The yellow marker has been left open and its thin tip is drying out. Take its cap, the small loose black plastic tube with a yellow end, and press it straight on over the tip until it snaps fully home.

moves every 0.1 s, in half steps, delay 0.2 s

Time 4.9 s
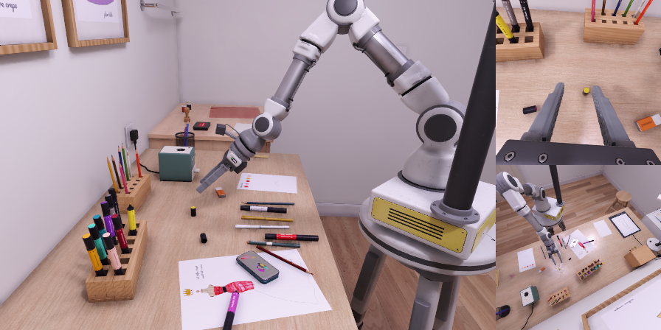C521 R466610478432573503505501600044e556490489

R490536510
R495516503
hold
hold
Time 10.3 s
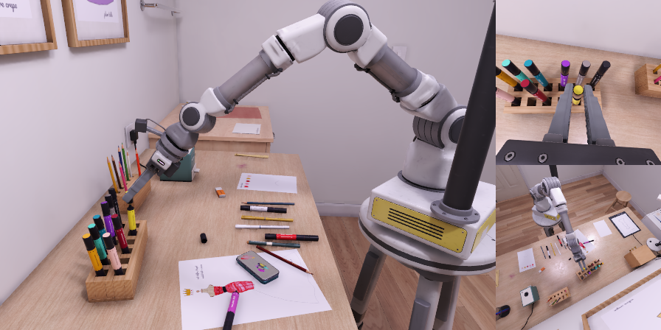C521 R432592434434575497495500600016e543496435

R503520501501500497500
R503528501501500494500
R504538499
R506548498502498492500
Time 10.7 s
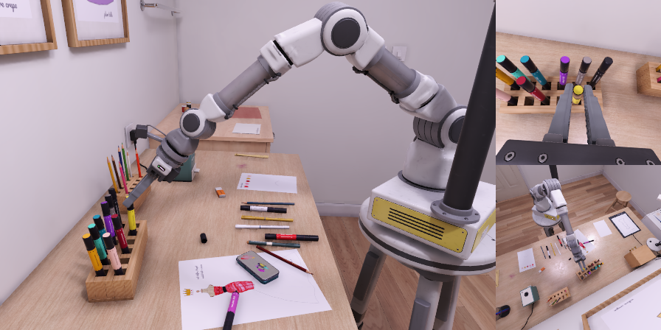C521 R431594434434575497496500600016e543497434

R509552499500498490500
hold
hold
hold
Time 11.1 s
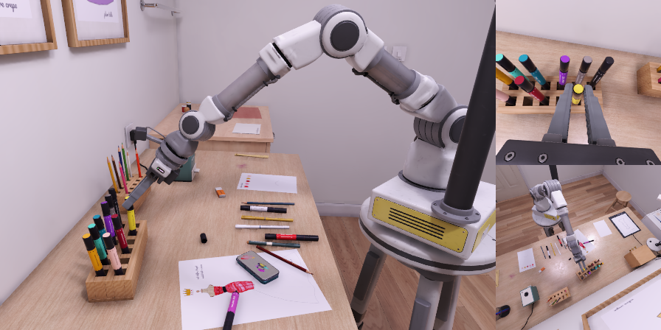C521 R431596434434575497495499600016e542498435

R509532499499500491500
R507520500498500494500
R504510499499500496500
R503502498499500498513
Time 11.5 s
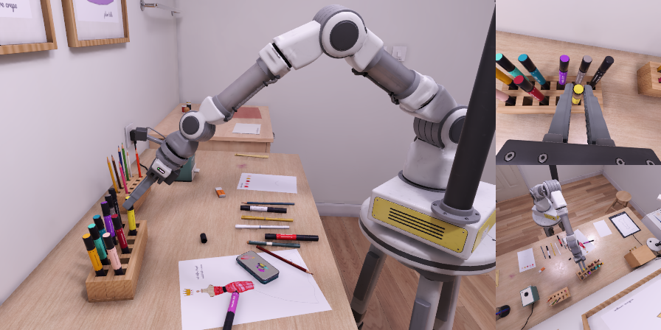C521 R431596434434575497495500600016e542497435

R503500498
R500498500500500500500
R500498500
R502498499
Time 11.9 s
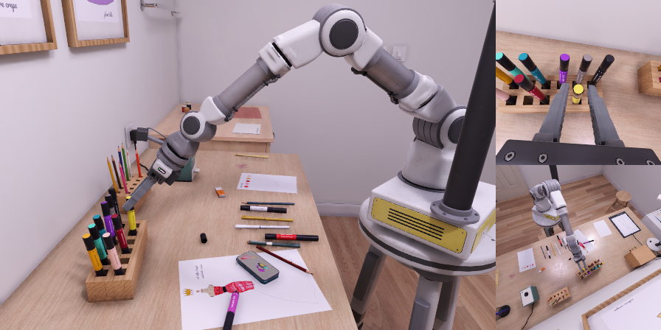C521 R432596434434575497495500600029e542497435

R507488500
R513472501500500500505
R523450502
R531434503500500500526
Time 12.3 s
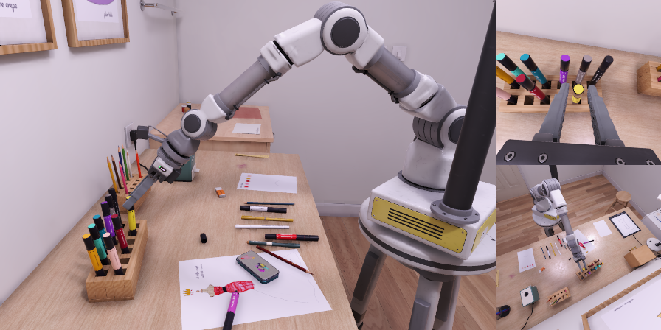C521 R433593434434575497495500600034e544495435

R537426501
R537430501499500498522
R530444501
R521462503
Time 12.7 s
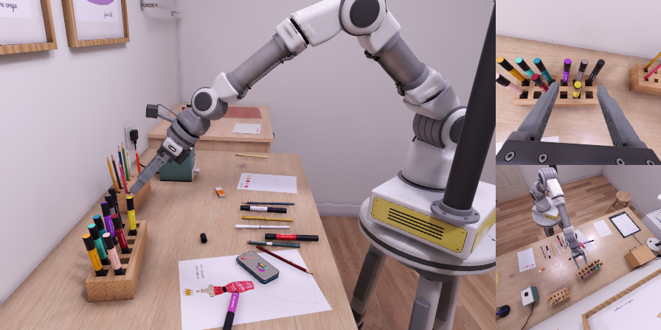C521 R440580434434575496495500600070e553485434

R513482501
hold
hold
hold
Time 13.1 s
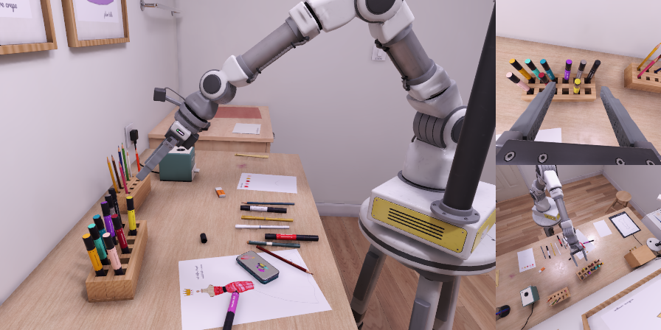C521 R443574434434575496495500600070e557481433

hold
hold
hold
hold
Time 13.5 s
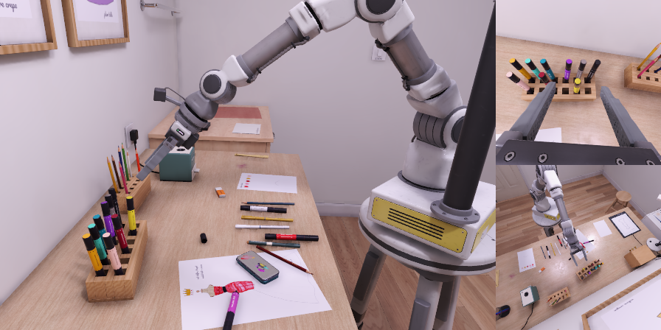C521 R443575434434575496495500600070e557481433

hold
hold
hold
hold
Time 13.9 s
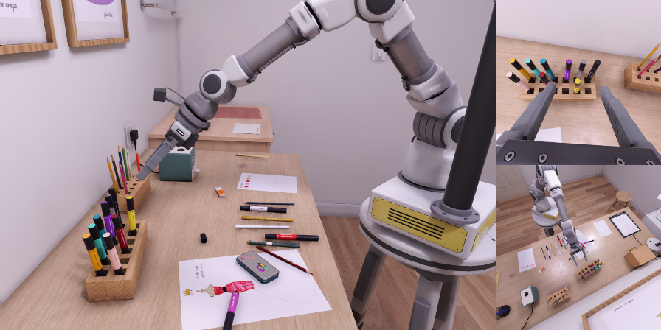C521 R442575434434575496495500600070e557481433

done
